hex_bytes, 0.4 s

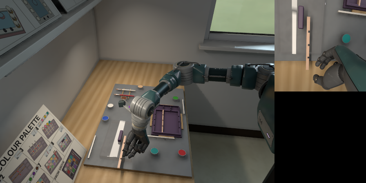R -34 693 547, -48 68 -55, 45 73 52, 20, tips 15 29 124, 24 64 126, 6 64 126, -10 40 66, -21 39 60. Base. Camera 798, 1 57 82, 100 -1 0

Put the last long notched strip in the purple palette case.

7E382F81D921A8CA32CB0800800800800800800800800800800800800800800800800800800
